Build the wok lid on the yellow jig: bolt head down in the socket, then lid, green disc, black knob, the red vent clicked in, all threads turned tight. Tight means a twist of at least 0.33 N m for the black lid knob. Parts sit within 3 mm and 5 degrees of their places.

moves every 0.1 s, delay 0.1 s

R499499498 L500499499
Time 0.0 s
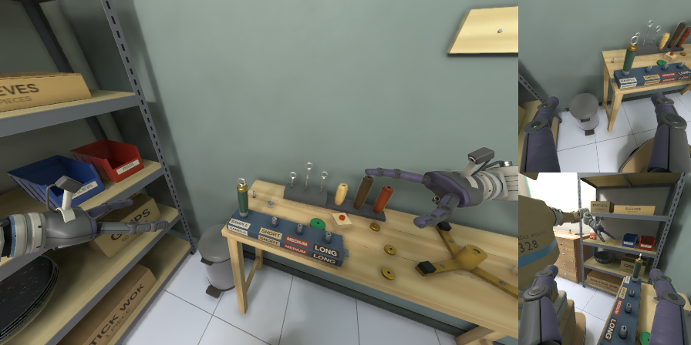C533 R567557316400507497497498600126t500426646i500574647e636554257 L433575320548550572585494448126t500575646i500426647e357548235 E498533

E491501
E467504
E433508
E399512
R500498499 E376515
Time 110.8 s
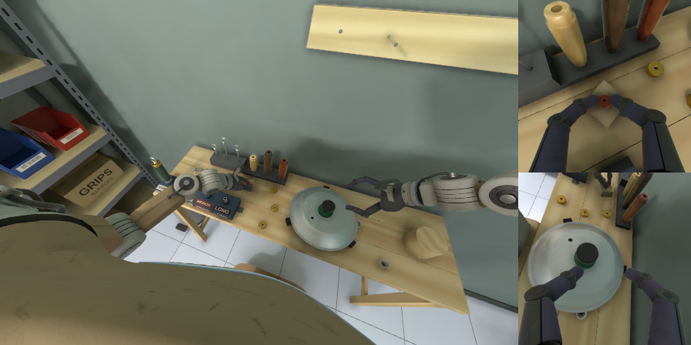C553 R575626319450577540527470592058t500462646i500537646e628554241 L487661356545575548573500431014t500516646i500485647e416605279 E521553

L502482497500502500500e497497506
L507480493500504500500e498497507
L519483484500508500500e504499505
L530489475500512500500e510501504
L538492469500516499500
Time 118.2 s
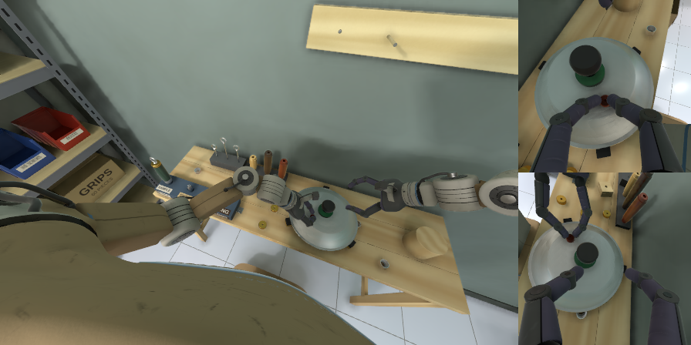C553 R575626319450577540527470592058t500462646i500537646e628554241 L547646312566575502502500400006t500511646i500488646e449602288 E521553

L499501499t500497501
L499503499t500498501i500501502
L499503499t500498499i500502499
L498505500t500489495i500517492
L498507500t500480489i500530482
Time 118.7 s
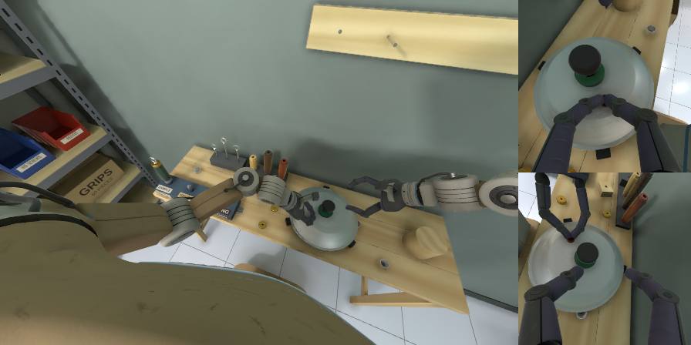C553 R575626319450577540527470592058t500462646i500537646e628554241 L547647312567575502502500400000t500507646i500492646e449602289 E521553

L498507500t500475485i500535476
L497507501
hold
hold
L497508501
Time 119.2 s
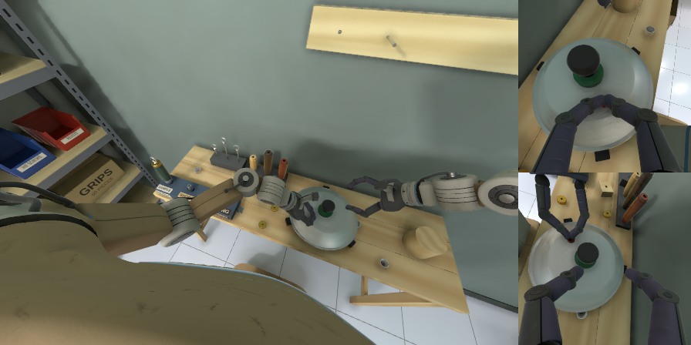C553 R575626319450577540527470592058t500462646i500537646e628554242 L547647312567574501502500400000t500506645i500495645e449602289 E521553

L497510501
L497511501
L497513501
hold
hold
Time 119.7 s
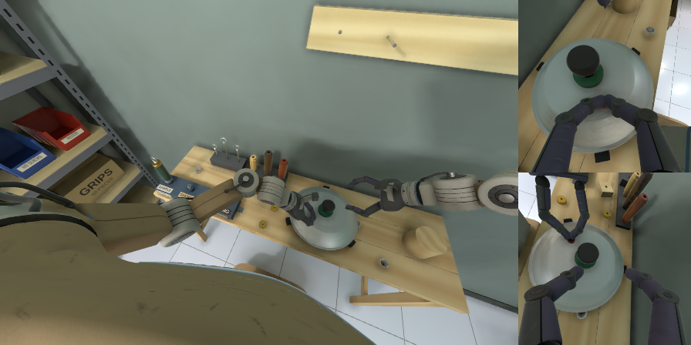C553 R576626320450577540527470592058t500462646i500537646e628554242 L548647312568574501501500400000t500505645i500495645e449602289 E521553

hold
Rt500494500i500506500 L497506502
Rt500482500i500518500 L496499502t500477486i500532478
Rt500472500i500529500 L494484501t500495499i500513494
Rt500472501i500531500 L491467500t500535508i500468508
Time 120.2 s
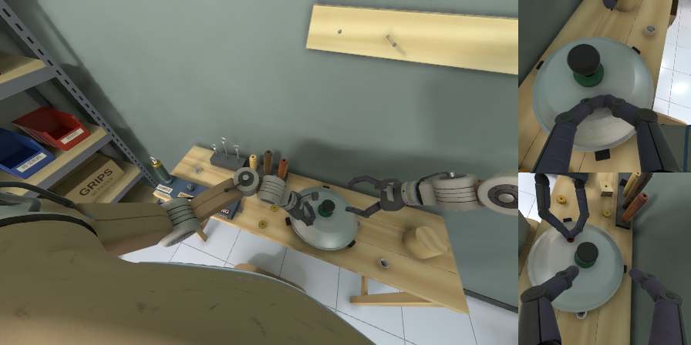C553 R575626319450577540527470592080t500450646i500547647e627554242 L547647312566575501502500400000t500505645i500495645e449602289 E521553

Rt500483500 L484453498t500559505i500435503
Rt500492500 L478450497t500559500i500434500e500489520
Rt500495499 L475454499t500537494i500456494e493483532
Rt500497499 L475463500t500518494e484476541
L479473500e482475537
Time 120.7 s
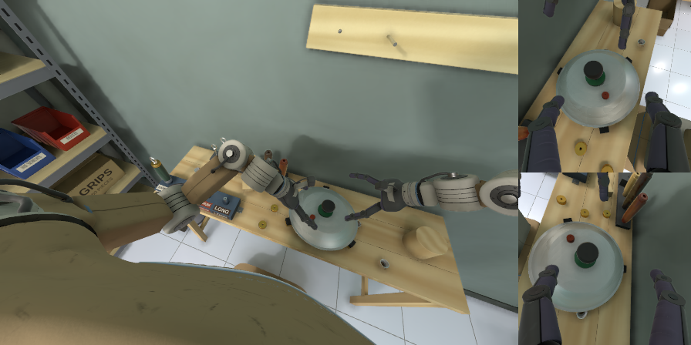C553 R575626319450577540527470592126t500425646i500574647e628554241 L538625312567574503503501400123t500570648i500430648e448599295 E521553

L485483499e485480527
L492492498t500500499e494489513
Lt500499500
hold
hold
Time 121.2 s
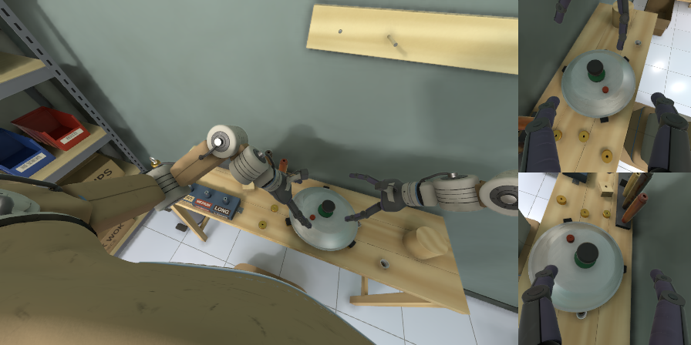C553 R575626319450577540527470592126t500425646i500574647e628554241 L533619311566575502502500400126t500574646i500427647e442591306 E521553

hold
hold
hold
hold
hold
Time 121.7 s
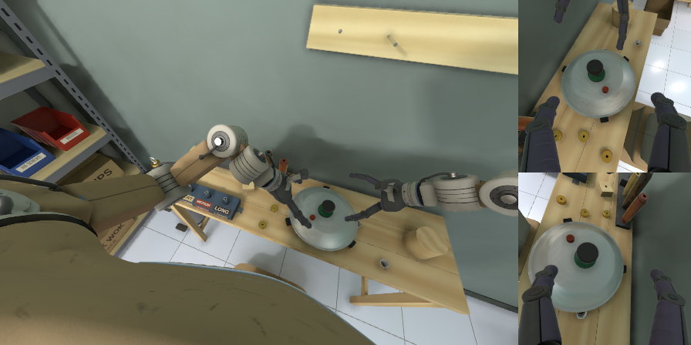C553 R575626319450577540527470592126t500425646i500574647e628554241 L533619311566575502502500400126t500574646i500427647e442591306 E521553

hold
hold
hold
hold
hold
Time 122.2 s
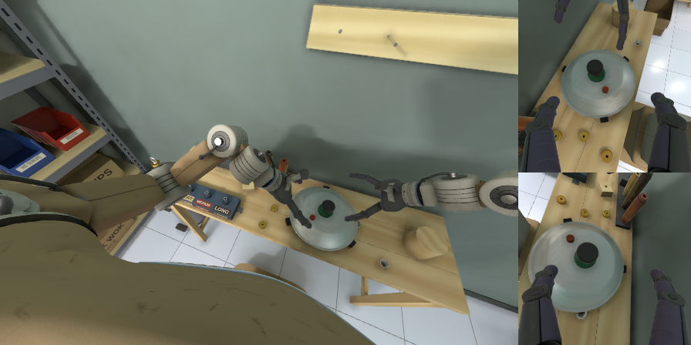C553 R575626319450577540527470592126t500425646i500574647e628554241 L533619311566575502502500400126t500574646i500427647e442591306 E521553

done
